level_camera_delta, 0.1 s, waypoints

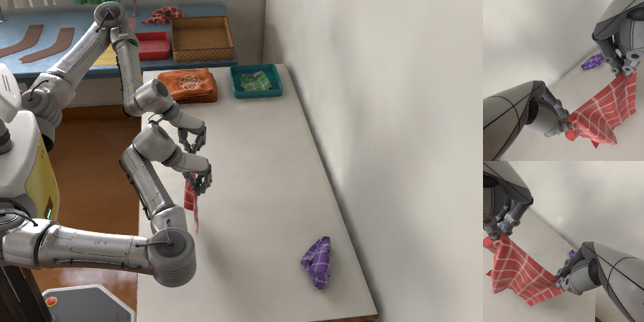R -113 1040 1021, 0 100 0, 98 0 22, 0, tips 18 47 135, 27 55 136, 6 56 136, -11 51 131. L -134 1044 1182, 0 100 0, -100 0 -3, 0, tips 17 -42 135, 24 -52 135, 6 -50 135, -11 -51 131. Base. Camera 1288, 1 68 74, 100 -2 0

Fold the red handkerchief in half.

R490530500501500500500t503524489i494484493m500492496r500501500 L490530500501499500501t503473489i497513494m500506497r500500500 B500500500
